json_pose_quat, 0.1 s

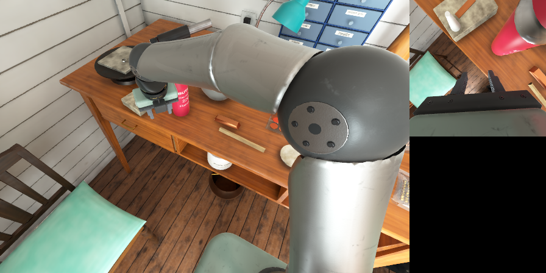R 310 518 103, 20 22 -95, 77 -63 1, 48. Camera -2 185 546, 53 29 -80, 48 -88 0
{"arm": {"position": [0.310, 0.518, 0.103], "rotation": [0.059, -0.893, -0.425, -0.139], "gripper": 0.048}}

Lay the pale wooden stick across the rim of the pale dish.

{"arm": {"position": [0.323, 0.463, 0.093], "rotation": [0.049, -0.868, -0.483, -0.106]}}
